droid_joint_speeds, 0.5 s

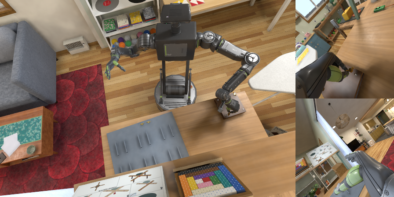R joints -24 26 72 142 86 -49 57, 316 -398 1211, 79 61 -8, 60 -73 32, 96, tips 15 -12 123, 21 106 124, 4 106 125, -13 107 122, -28 104 102. L joints 81 62 -91 105 50 -99 116, 476 402 940, 1 0 -100, -30 -95 0, 0, tips 15 -42 124, 16 -55 125, 7 -45 63, -10 -43 56, -22 -41 51. Torso joints 444. Base. Camera 940 12 2226, -39 -16 -91, -8 99 -14

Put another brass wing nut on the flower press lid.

[0.00, 0.00, 0.00, 0.00, 0.00, 0.00, 0.00, 0.00, 0.000, 0.000, 0.000, 0.000, 0.000, 0.000, 0.000, 0.000, 0.000, 0.000, 0.000, 0.000, 0.000, 0.000, 0.000, -0.05, -0.11, -0.06, 0.07, -0.17, -0.12, 0.18, 1.00, 0.000, 0.000, 0.000, 0.000, 0.000, 0.000, 0.000, 0.000, 0.000, 0.000, 0.000, 0.000, 0.000, 0.000, 0.000, 0.000, 0.000, 0.000, 0.000]
